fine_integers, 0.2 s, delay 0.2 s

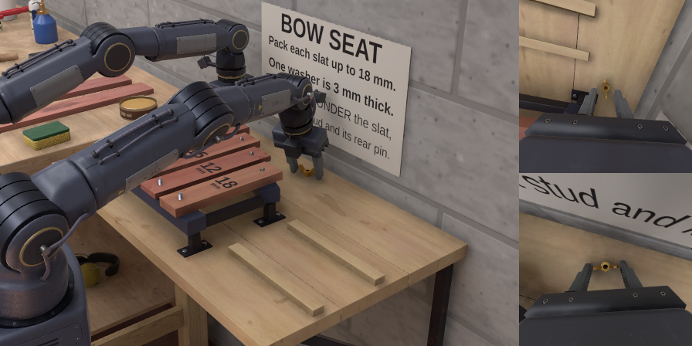R 742 3 15, 31 14 -94, 40 -92 0, 53. L 699 240 47, 0 -1 -100, 98 18 0, 32. Base. Camera -152 -1135 735, 50 74 -45, 83 -56 -1
74213,306,1489,-29603,-6198,-5196,5297,69876,24016,4727,20064,24114,-88,3244,0,0,0

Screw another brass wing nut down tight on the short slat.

74151,273,1373,-29602,-6198,-5197,3895,69868,24011,4738,20065,24114,-91,3244,4,6,-1
